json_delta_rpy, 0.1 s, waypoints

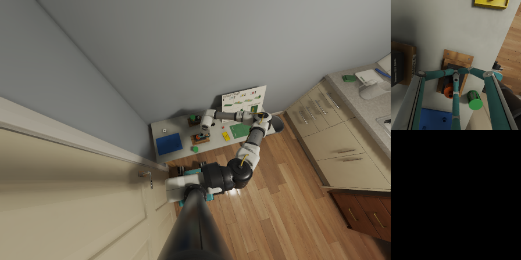R 395 -164 66, 0 0 -100, -98 20 0, 12, tips 0 -12 198, 11 5 199, -12 7 199. Camera 32 -20 1210, 35 -6 -93, -19 -98 0

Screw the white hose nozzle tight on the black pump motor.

{"arm": {"position": {"x": -1.5, "y": 0.7, "z": 0.2}, "rotation": {"roll": 0.0, "pitch": 0.0, "yaw": -24.8}, "grip": 0.00, "thumb": {"thumb_x": 0.0, "thumb_y": 14.5, "thumb_z": -5.1}, "index": {"index_x": -21.4, "index_y": -8.3, "index_z": -9.0}, "middle": {"middle_x": 21.4, "middle_y": -14.6, "middle_z": -9.9}}}
